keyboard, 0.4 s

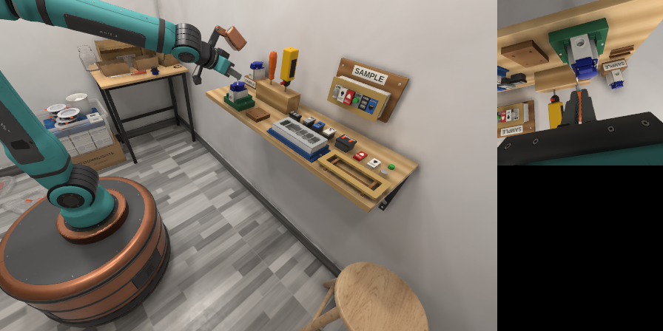R -33 309 844, 65 57 51, -62 0 78, 6. Base. Camera 1290, 2 67 74, 100 -4 0

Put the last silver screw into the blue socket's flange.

> f20 w1 l1 x1
